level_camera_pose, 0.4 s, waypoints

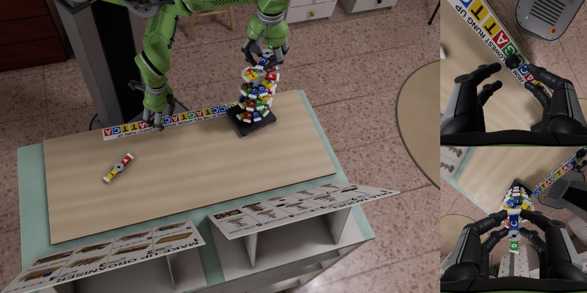R 157 739 685, 7 100 6, -90 4 43, 18, tips 18 -16 146, 18 18 146, -18 17 146, -18 -17 147. L -128 1003 672, 0 100 0, 39 0 92, 42, tips 18 29 146, 18 -29 146, -18 -29 147, -18 29 147. Base. Camera 1063, 5 87 50, 100 -6 0
R539685421507600506410504543018t500500500i500500500m500500500r500500500 L468751418500600500539500592042t500500500i500500500m500500500r500500500 B500500500

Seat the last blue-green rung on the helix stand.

R539690423507600506408504540003t500513494i500480492m500479491r500522490
